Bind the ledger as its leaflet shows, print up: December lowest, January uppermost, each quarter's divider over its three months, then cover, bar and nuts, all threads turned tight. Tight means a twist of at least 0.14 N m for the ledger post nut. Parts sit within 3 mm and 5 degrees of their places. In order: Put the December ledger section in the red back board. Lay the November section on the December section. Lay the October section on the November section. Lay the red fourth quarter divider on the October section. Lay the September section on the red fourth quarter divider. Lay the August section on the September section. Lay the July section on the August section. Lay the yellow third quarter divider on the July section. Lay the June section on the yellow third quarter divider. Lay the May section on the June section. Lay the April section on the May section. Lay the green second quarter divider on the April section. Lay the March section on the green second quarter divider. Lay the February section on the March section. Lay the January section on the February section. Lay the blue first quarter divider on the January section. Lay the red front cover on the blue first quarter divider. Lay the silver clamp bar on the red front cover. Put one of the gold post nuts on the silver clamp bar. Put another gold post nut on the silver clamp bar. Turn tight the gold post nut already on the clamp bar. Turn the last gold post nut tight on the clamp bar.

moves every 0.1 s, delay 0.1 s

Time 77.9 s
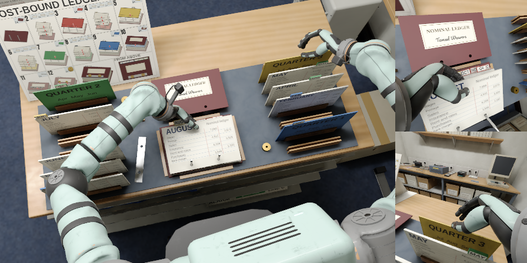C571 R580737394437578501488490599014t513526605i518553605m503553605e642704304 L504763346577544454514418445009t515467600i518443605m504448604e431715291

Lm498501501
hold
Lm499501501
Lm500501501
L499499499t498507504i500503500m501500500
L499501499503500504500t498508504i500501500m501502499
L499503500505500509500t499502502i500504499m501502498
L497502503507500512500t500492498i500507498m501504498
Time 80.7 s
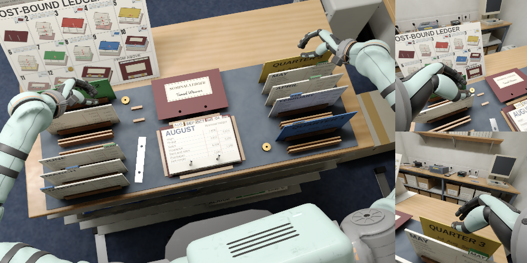C571 R579736394437578501488490599014t513526605i518553605m503553605e641704304 L436726352561579508529487405013t513473605i518448605m504447606e397693255

L463514493516500503500
L471519493510500502500
L482523494
L492523496501499500500
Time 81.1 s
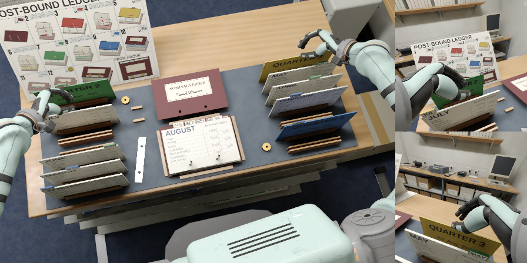C571 R579736394437578501488490599014t513526605i518553605m503553605e641704304 L420733350557578525529510405013t513473605i518448605m504447606e396700243

L499520498
L501516498
L501511498
L501509497
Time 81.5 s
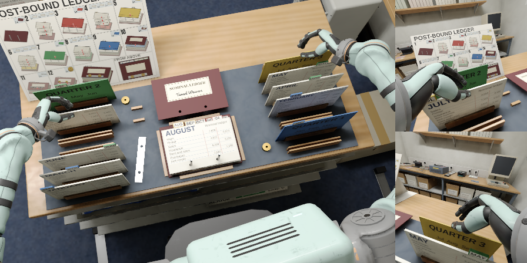C571 R579736394437578501488490599014t513526605i518553605m503553605e641704305 L418742349557578527529511405013t513473605i518448605m504447606e398706242

L501508496
L501505497
L501503497
hold
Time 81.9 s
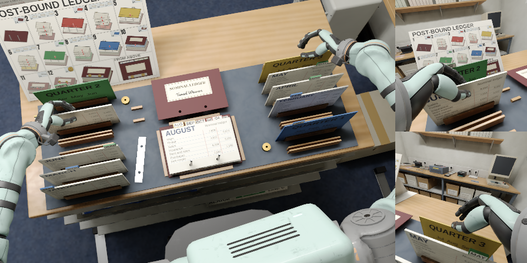C571 R579736394437578501488490599014t513526605i518553605m503553605e641704305 L419746348557578527530511405013t513473605i518448605m504447606e399708241

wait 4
L501498499
hold
hold
Lt501491498
Lt502483494
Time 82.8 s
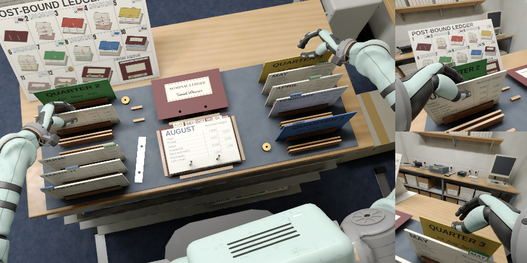C571 R579736394437578501488490599014t513526605i518553605m503553605e641704305 L419747348557578526530511405013t513473605i518448605m504447606e399708241

Lt502484494
Lt503484492
Lt503485491m500501499
Lt503486491i499503500m499503498
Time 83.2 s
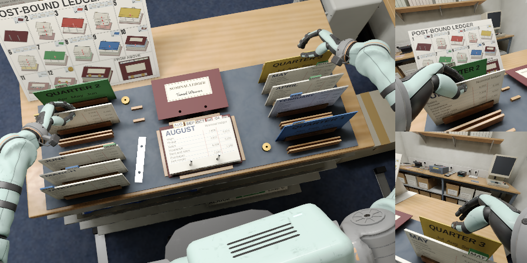C571 R579736394437578501488490599014t513526605i518553605m503553605e641704305 L419747348557578526530511405000t515458600i518446606m504446606e399708241

Lt503486491m499505498
L500498500t502486490m499507497
Li500507499m500508497
Li500509498m501508497
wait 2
L501496498501500500500
L501493496502500501500
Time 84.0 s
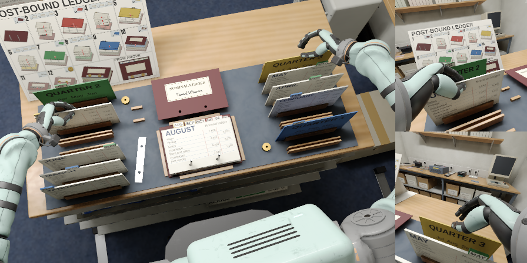C571 R579736394437578501488490599014t513526605i518553605m503553605e641704305 L419747348557578527530511405000t515456598i518446606m503446606e399708241

L501487496504500501500t503486491i500501499m501502500
L502482497506501501500m501504499
L508476502506501501500t503487491i500503499m501506498
L517471507t503490493i500506499m501508497
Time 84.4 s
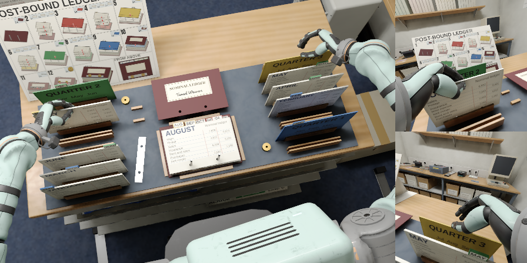C571 R579736394437578501488490599014t513526605i518553605m503553605e641704304 L419742348555577531529517406000t516454597i518443606m504444606e398707239

L529473514494500499500i500506499m500508497
L537477519486500497500t501493495
R501499500 L539480517483500496500
L538482513483500497500
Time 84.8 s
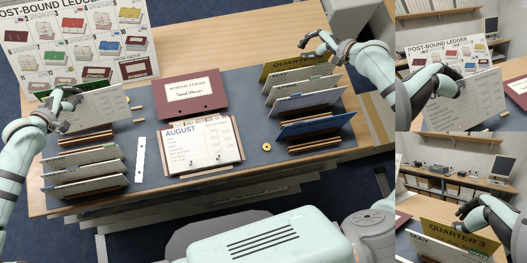C571 R579736394438578501488490599014t513526605i518553605m503553605e641704305 L431731354557578525529509405000t517452596i518442607m504446606e397701248

L537483509483500497500
L535483506483500497500
L535485505483500497500
L535486505483500497500
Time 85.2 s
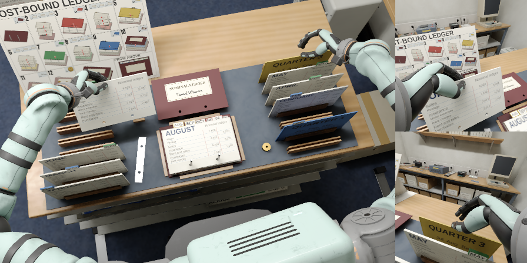C571 R580736395437578501488490599014t513526605i518553605m503553605e642704304 L448725358561579504529482406000t517453596i518442607m504446606e401695265

L534487505483500496500
L534489504483500496500
L534491502483500497500
L534494500483500497500
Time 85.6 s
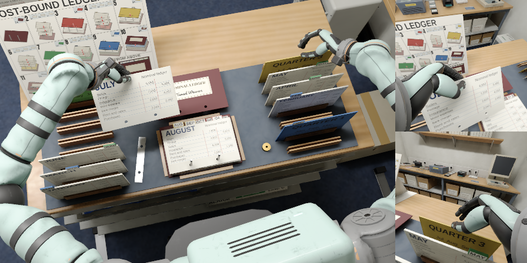C571 R580736394437578501488490599014t513526605i518553605m503553605e641704304 L463720361566573484527456414000t517453596i518442607m504446606e408689281

L535499498483500496500
L535505496483500496500
L536513492483501496500
L536521489484500496500
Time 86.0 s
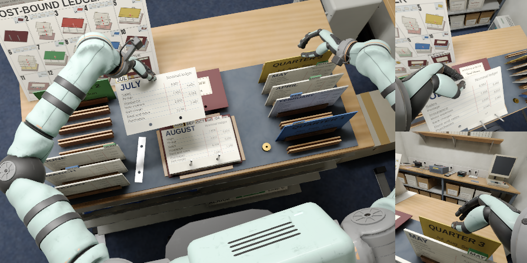C571 R580736394437578501488490599014t513526605i518553605m503553605e642704304 L479720360570562465524433429000t517453596i518442607m504446606e419686293

L532529486487500497500
L528535484489500497500
L524536483490500497500
L521533484492500498500
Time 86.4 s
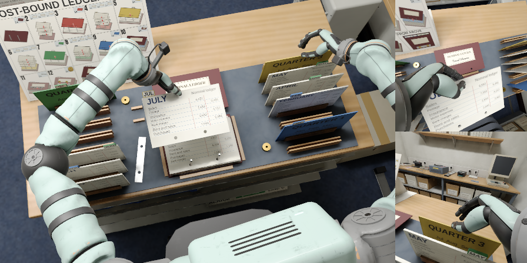C571 R580737395437578501488490599014t513526605i518553605m503553605e642704304 L495733355573549452519418446000t517453596i518442607m504446606e427692298

L517526487494500498500e512521501
L512518490496500498500
L506509494498500499500
L500501498499500500500
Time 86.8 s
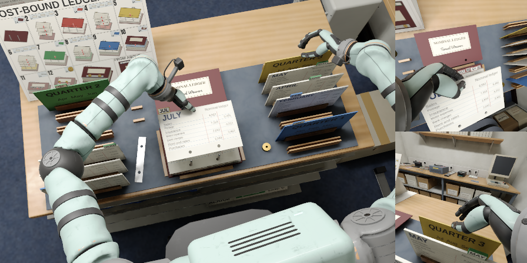C571 R580737394437578501488490599014t513526605i518553605m503553605e642704304 L503745350575541448516413454000t517453596i518442607m504446606e432701299

hold
hold
hold
hold
hold
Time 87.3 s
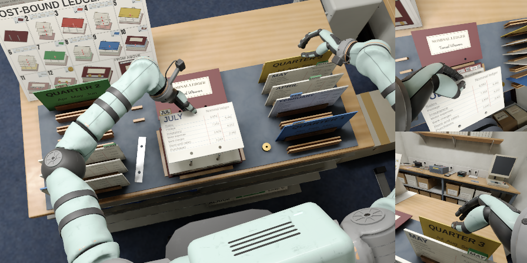C571 R580736394437578501488490599014t513526605i518553605m503553605e642704304 L503746349575541447516412455000t517453596i518442607m504446606e433701299

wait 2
L499502494500501500500
L500505491
L500504492500501500500
L500503494500502500500
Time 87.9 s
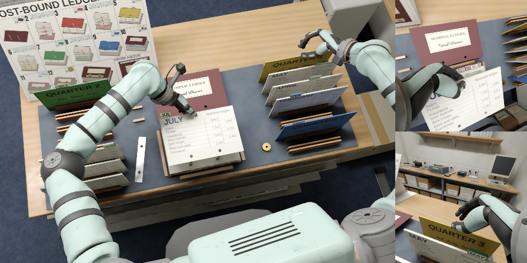C571 R580736394437578501488490599014t513526605i518553605m503553605e642704304 L504747347574541446516412455000t517453596i518442607m504446606e432702298

L500503496
L499503498
L499504499
L499505499
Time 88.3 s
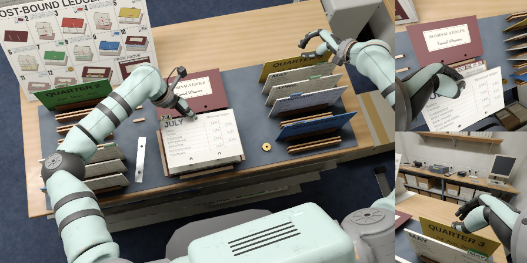C571 R580736394437578501488490599014t513526605i518553605m503553605e642704304 L504750346573541445515412455000t517453596i518442607m504446606e432703298

L500505498
R499499498 L500504498
R499507498 L499504499500500499500
R499514499 L498505499501500497500
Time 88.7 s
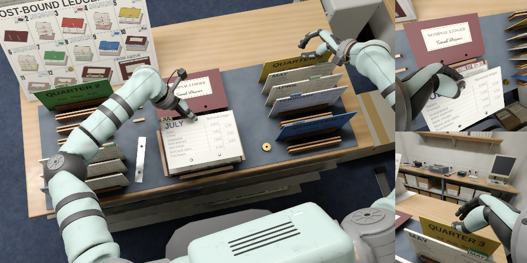C571 R580737394437578501488490599014t513526605i518553605m503553605e642704304 L504752346573541445515412455000t517453596i518442607m504446606e433705297

R499514499 L498510499502500497500
R499512497 L498514498502499498500
R500509496 L499514498503499499500
R500507496 L499513497504500500500
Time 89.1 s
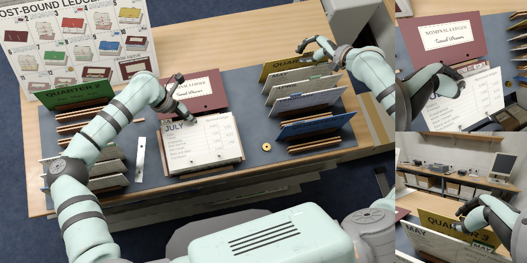C571 R580744394437578501488490599014t513526605i518553605m503553605e640708304 L503758346575539447512413452000t517453596i518442607m504446606e433709296

R499505496 L500509497504500500500
R499503497 L500505498503500500500
hold
R499499498 L499499499
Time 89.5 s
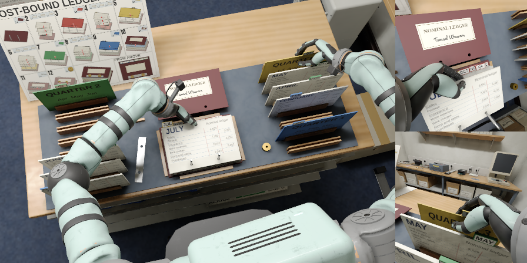C571 R580747393437578501488490599014t513526605i518553605m503553605e640710303 L504762346575542448512415448000t517453596i518442607m504446606e433712294

R499498498
hold
Rt500506500
Rt502516495
Rt502516494
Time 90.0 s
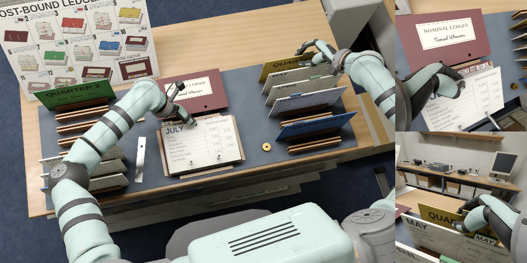C571 R580747393437578501488490599011t513529605i518553605m503553605e640710303 L504762346575542449512415448000t517453596i518442607m504446606e433712294

Rt503516493
Rt503515492
Rt503514491i499498499m500498499
Rt503514491i499496499m501496499
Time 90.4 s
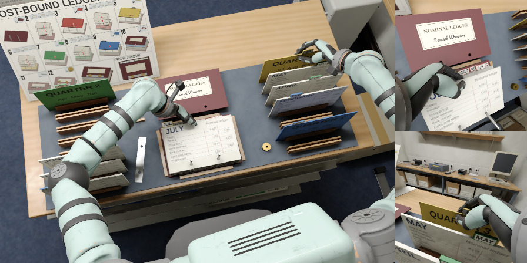C571 R580747393437578501488490599000t515543599i518554606m503554606e640710303 L504762346575542449512415448000t517453596i518442607m504446606e433712294

Ri499493498m501494498
Rm501493497
Rm500492497
Ri500493498
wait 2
Lt498509503i500507498m500503499
Lt498510503m500504498
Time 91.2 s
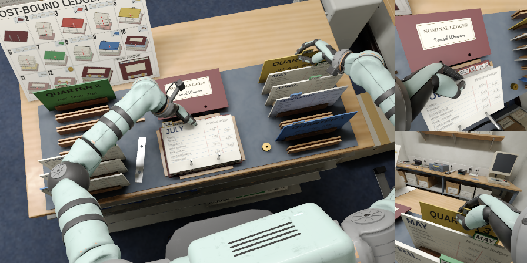C571 R580747393437578501488489599000t516544599i518554606m504554606e640710303 L504762346575542449512415448000t517453596i518442607m504446606e433712294

Lt498511504m500505498
Lt498512504i500505499
Lt498513503m499500500
Lt499507501i500503499m500498501
